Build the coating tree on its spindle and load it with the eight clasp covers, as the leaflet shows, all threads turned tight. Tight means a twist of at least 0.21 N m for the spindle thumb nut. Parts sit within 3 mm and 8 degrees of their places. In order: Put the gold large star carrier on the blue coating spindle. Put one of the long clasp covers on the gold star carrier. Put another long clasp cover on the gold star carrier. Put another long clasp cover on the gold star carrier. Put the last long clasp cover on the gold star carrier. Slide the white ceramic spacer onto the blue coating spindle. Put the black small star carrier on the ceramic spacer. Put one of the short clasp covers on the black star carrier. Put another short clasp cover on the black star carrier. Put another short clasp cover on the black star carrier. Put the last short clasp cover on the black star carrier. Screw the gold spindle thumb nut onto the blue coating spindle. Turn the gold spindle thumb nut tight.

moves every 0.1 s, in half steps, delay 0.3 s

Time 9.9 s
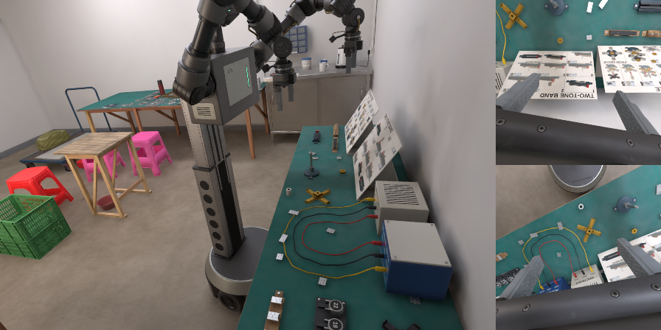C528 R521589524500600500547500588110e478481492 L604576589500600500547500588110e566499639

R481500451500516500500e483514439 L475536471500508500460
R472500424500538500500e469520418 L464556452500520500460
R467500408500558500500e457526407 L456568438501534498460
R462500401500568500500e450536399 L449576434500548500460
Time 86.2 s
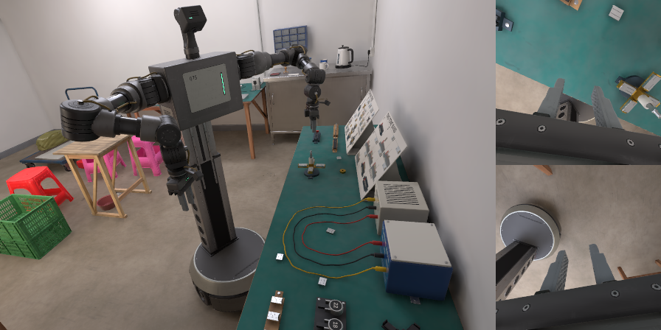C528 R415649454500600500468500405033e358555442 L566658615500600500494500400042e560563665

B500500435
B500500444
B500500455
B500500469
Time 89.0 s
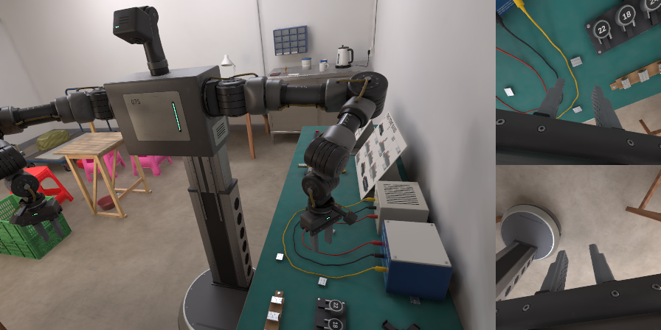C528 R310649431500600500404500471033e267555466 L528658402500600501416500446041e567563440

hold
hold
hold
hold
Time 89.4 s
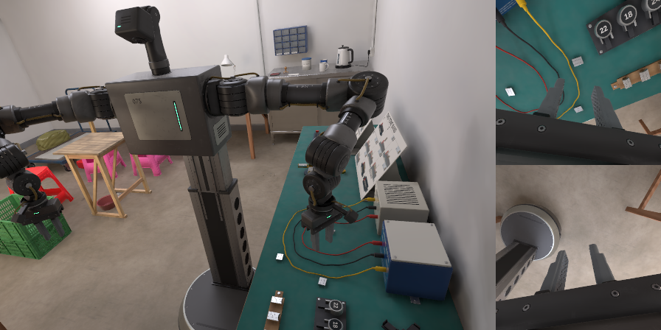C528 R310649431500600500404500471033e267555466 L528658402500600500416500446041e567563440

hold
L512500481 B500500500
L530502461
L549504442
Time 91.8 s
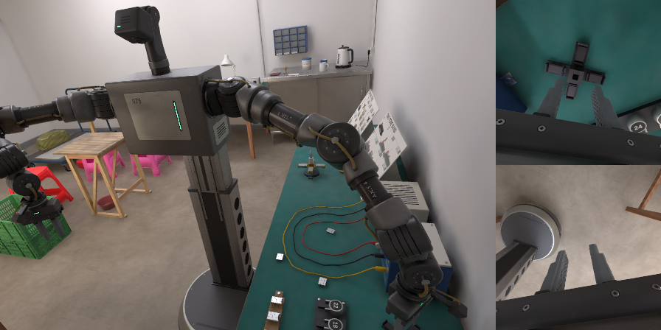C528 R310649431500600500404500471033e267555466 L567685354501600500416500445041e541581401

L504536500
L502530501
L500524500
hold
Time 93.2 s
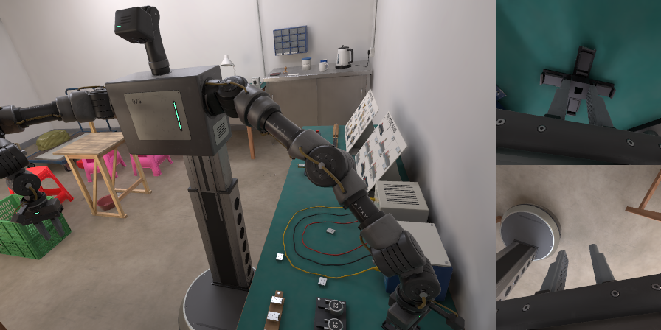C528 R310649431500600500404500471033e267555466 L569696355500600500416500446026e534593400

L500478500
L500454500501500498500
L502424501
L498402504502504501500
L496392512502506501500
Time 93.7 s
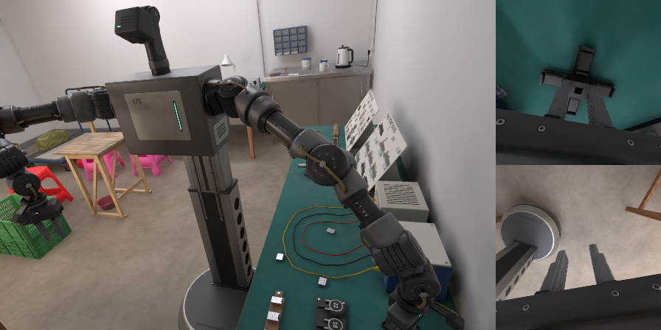C528 R310649431500600500404500471033e267555466 L569693355500600500416500446026e537588401

L493394521500508500500
L491400538499510502500
L486412556501510503500
L482436577502510501500
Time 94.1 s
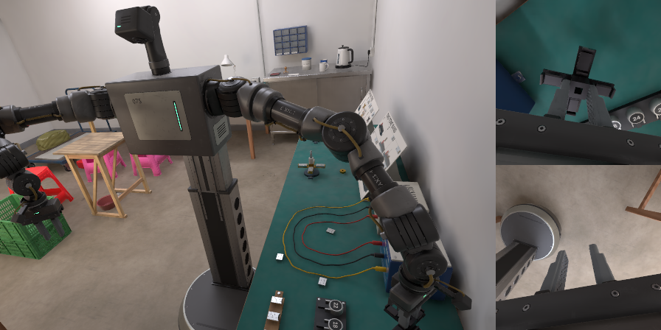C528 R310649431500600500404500471033e267555466 L568673356501600500414501448026e549569407

L476460592502510501500
L473478601501510503500
L473490606499510502500
L473494606500510500500
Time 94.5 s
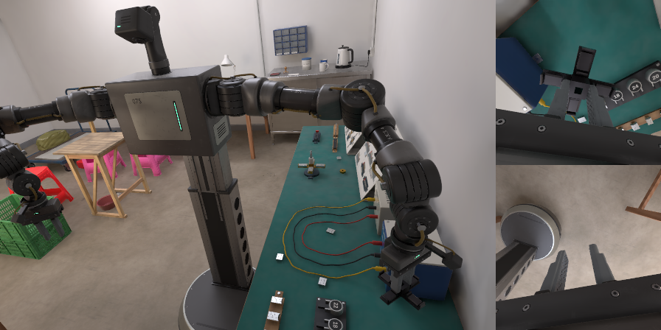C528 R310649431500600500404500471033e267555466 L565658369501600500411501455026e562562427

L472494608502510501500
L473494603502510501500
L473494606502510501500e516482590
L473492606501508503500e511474585
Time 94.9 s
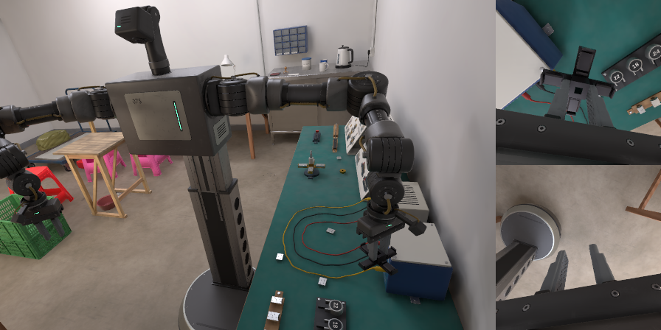C528 R310649431500600500404500471033e267555466 L560655391501600500408501462026e570563449

L474492604502508501500e504476586
L475494593500508500500
L479494582500506500500
L483494561
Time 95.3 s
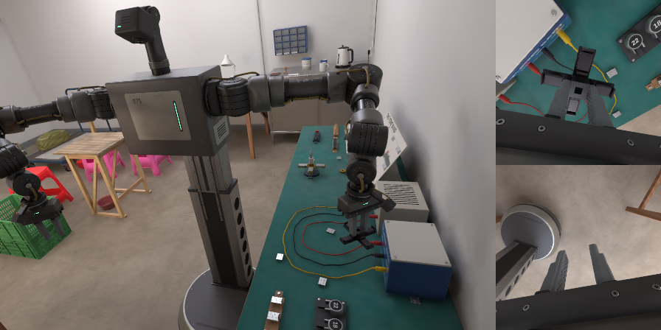C528 R310649431500600500404500471033e267555466 L554654414500600500405500468026e572560468

L489496542
L495498522
hold
hold
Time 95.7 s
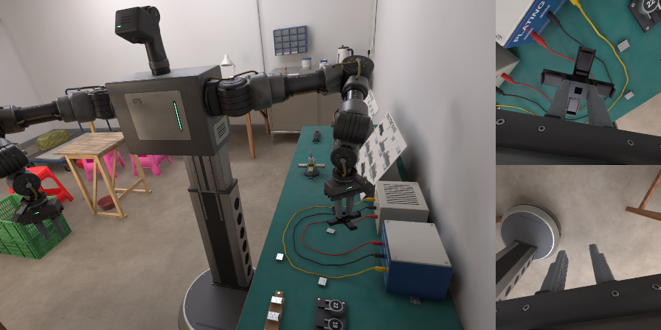C528 R310649431500600500404500471033e267555466 L550654429501600500404501472026e571557480

hold
B500500505
B500500513
B500500524
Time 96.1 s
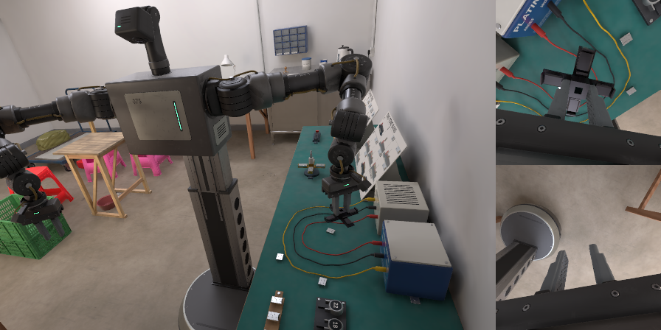C528 R310649431500600500404500471033e267555466 L550654431500600500404500472026e571557480

B500500533
R503500499 B500500542
L501498503 B500500549
L501498503 B500500556
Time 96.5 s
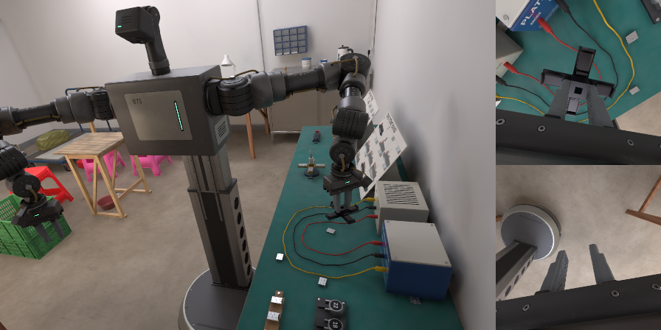C528 R313649425500600500406500466033e270555456 L553654438501600500406501467026e572557490

R500500500 B500500563
B500500569
B500500573
R500498500 L501498503 B500500577
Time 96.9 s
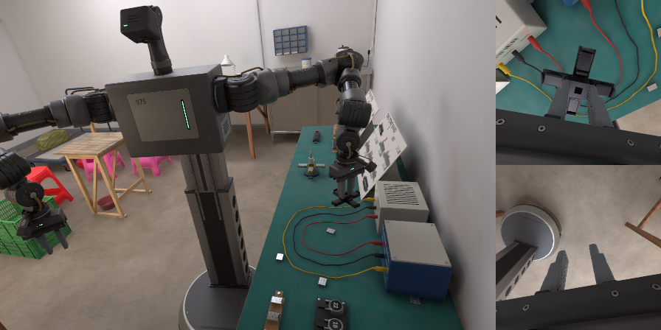C528 R328649410500600500412500452033e281555432 L562654460500600500412501453026e572557517

B500500579
R500500500 B500500579
B500500579
B500500579
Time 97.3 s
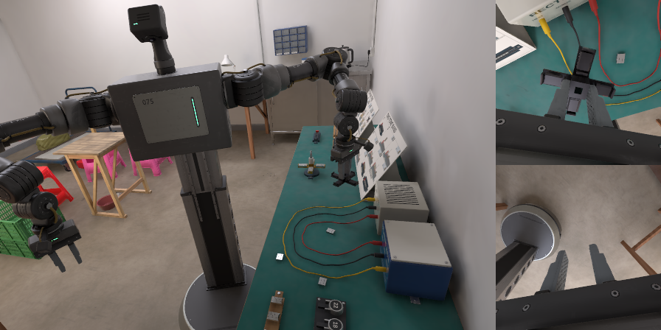C528 R352649391500600500426500433033e302555401 L569654494500600500425501434026e565557552

B501500577
B501500573
B500500567
B500500562
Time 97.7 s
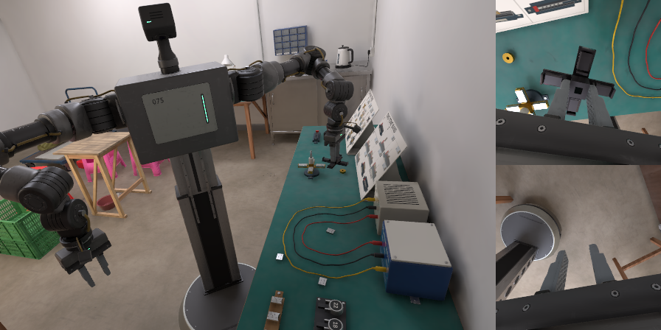C528 R382649378500600500444500417033e330555376 L567654530500600500443500418026e550557585

L498496499 B500500556
B500500548
R496500498 L499498497 B500500540
R496500498 B500500531
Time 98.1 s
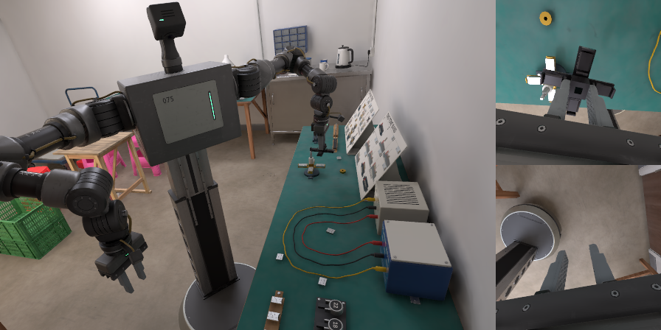C528 R408649373500600500462500408033e357555361 L559654559500600500461500408026e532557609

L499496497 B500500522
L499496497 B500500512
R496500500 L499496497
hold
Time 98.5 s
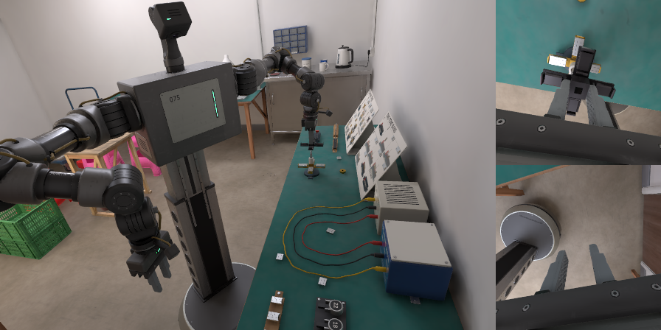C528 R423649372500600500473500404033e371555355 L552654574500600500472500404026e521557619

hold
hold
R500500500 L500498500
hold
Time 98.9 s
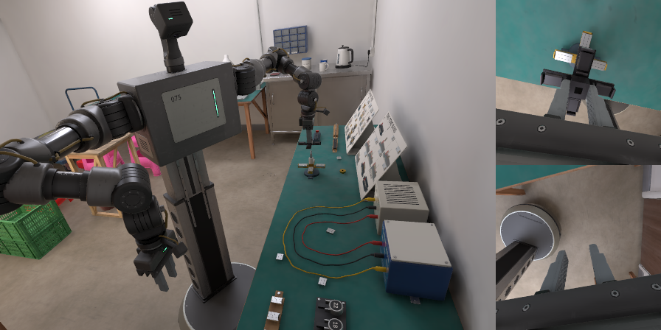C528 R424649372500600500474500403033e372555355 L551654576500600500473500404026e520557620

hold
L501508498
L503520495500502500500
L503522495
L502518496
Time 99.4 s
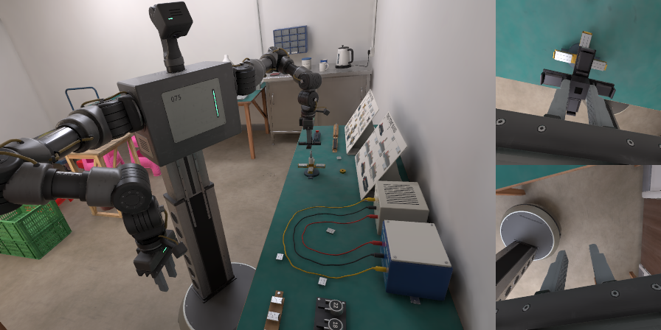C528 R424649372500600500474500403033e372555355 L551654576500600501473501404026e521557620

L501508498
hold
hold
L498498499
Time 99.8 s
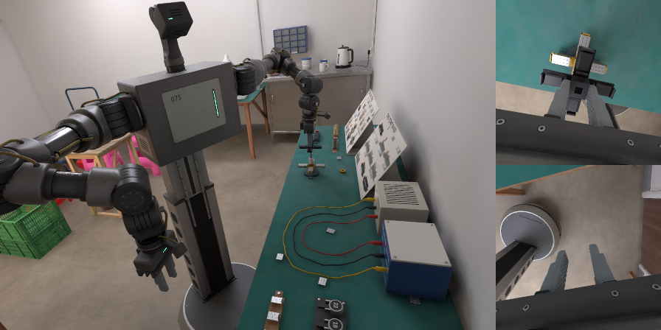C528 R424649372500600500474500403033e372555355 L552659575500600501472500404026e524558618

hold
L501504498
L501514498497500501500
L500524500
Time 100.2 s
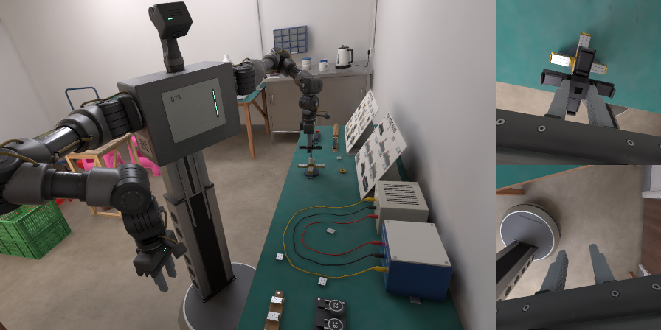C528 R424649372500600500474500403033e372555355 L552659575500600500472500404026e524559618

L500526500
Re500502500 L498524499e506514497
L498524499
L498526499
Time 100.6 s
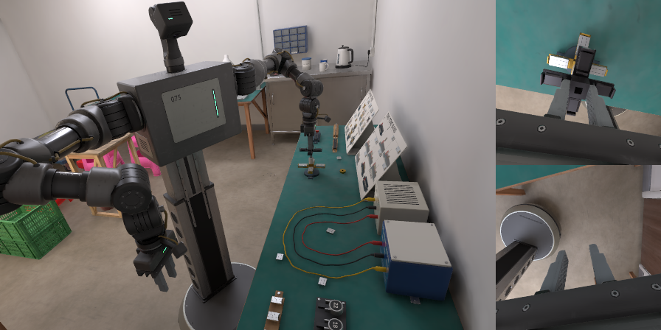C528 R424649372500600500474500403033e372555355 L552664575500600499472499404026e525560618

L498526499
L498524499
L498520499
L498512499
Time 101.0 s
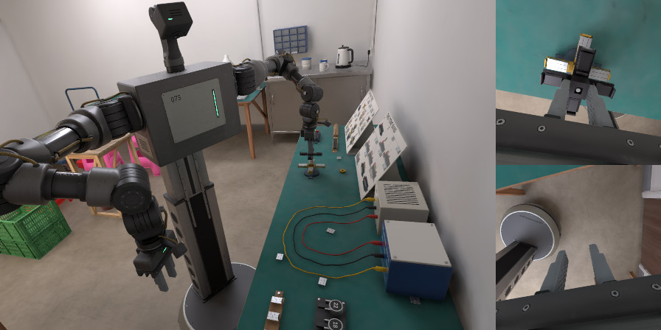C528 R424649372500600500474500403033e372555355 L552670575500600500472500404026e528562616

hold
L498502499
hold
hold
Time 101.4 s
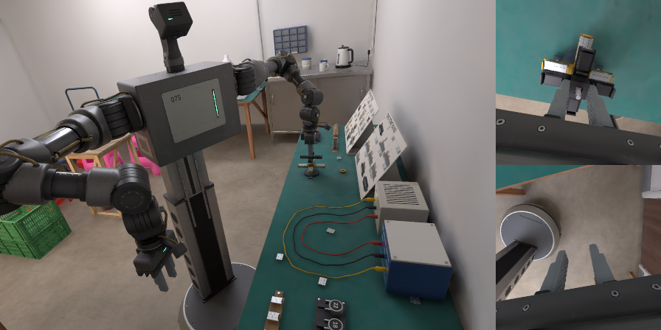C528 R424649372500600500474500403033e372555355 L552673575500600499472500404026e529563615

L498504499500500500511
hold
hold
hold
L501488498
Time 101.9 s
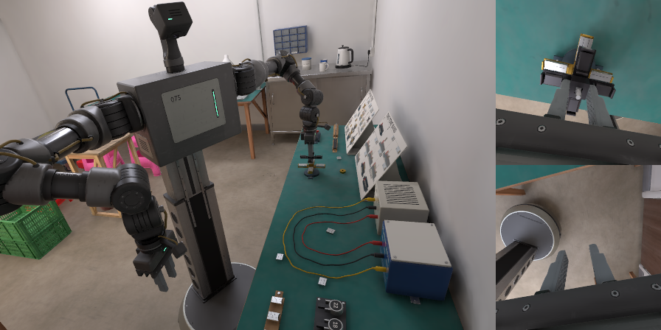C528 R424649372500600500474500403033e372555355 L552673575500600500472500404037e529563615

L505464496
L510446476e498494499
L519444442500502500500
L529456411500504500500
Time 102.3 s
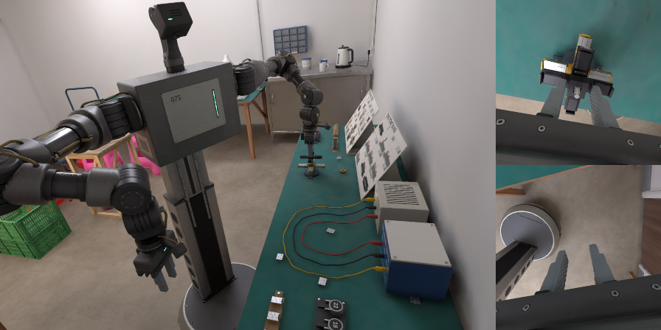C528 R424649372500600500474500403033e372555355 L553670574500600499472499404037e528562616

L535474396502506501500
L537486391502510501500
L536494390500510500500
L529498391500510500500
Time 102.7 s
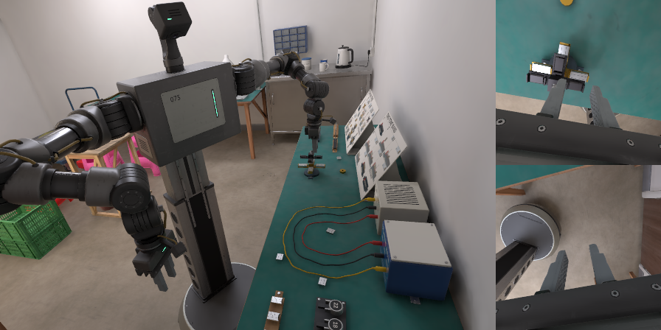C528 R424649372500600500474500403033e372555355 L558660558500600500470500405037e540562608

L522498390500510500500
L516498389500510500500
L507500388500508500500e563500393
L499500386500510500500
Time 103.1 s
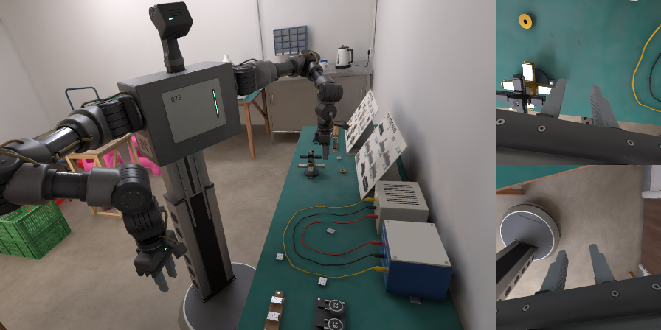C528 R424649372500600500474500403033e372555355 L565659534500600500463500407037e559563588

L492498387500510500500
L482500389500510500500
L477498390498510499500
L470500389498510499500e522498382
